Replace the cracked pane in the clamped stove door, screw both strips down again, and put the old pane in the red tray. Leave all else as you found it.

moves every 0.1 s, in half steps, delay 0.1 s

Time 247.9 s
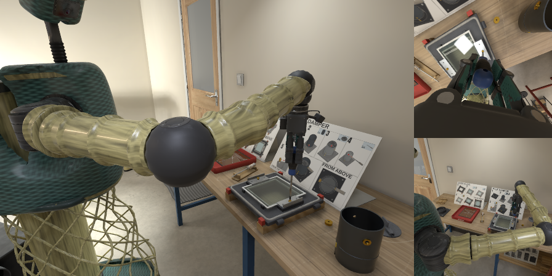C519 R571582425500600500480500402031e490538338

R500498500501396498500e502504501
R500500500500396500500e500506500
R500498503498396499500
R500498503498396499500e498498499
R499498502500396500500e500506500
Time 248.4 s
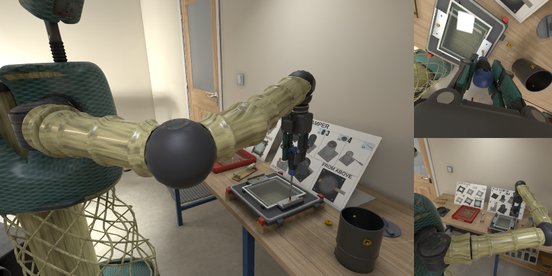C519 R571582425500600500570500428031e490537338

R499500502500394500500
R502498501501394498500e500498500
R499498502500396500500e500504500
R499500502500396500500e500504500
R499498502500396500500e500500500
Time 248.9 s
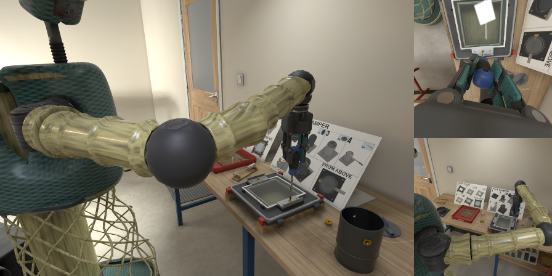C519 R571582425500600500598500519031e490538338

R499500502500396500500
R499498502501396498500e502502501
R499498502501402498500
R499504502500440500500
R500508500500478500500
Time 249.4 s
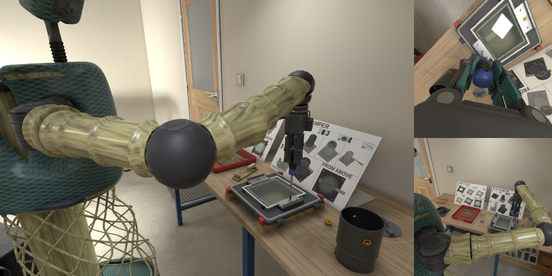C519 R571582425500600500541500591031e490538338

R499512502
R499510502
hold
hold
R500506500500544500500e502512501
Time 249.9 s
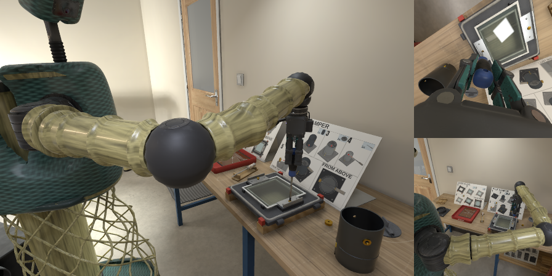C519 R571584425500600500532500595031e490538338

R500506500500588500500
R500506500500604500500e502506501
R500506500500606500500
R500506500499606502500e500506500
R500508500499606502500
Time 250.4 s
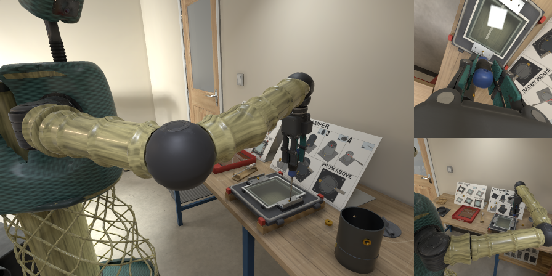C519 R571584425500600500585500552031e490538338

R500508500500606500500e502506501
R500508500500608500500e500506500
R500508500500608500500e500502500
R500508500500606500500e502504501
R500508500500606500500e502506501
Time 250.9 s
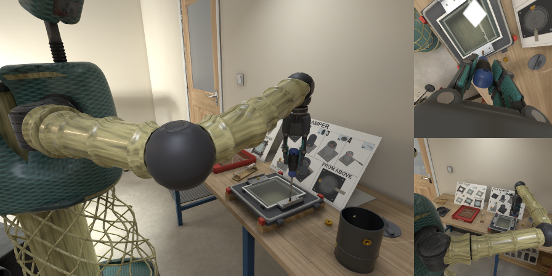C519 R571584425500600500591500457031e490539338

R500508500500606500500e500500500
R500508500500606500500e500498500
R499508502500606500500e502506501
R500508500500608500500e502506501
R500508500500608500500
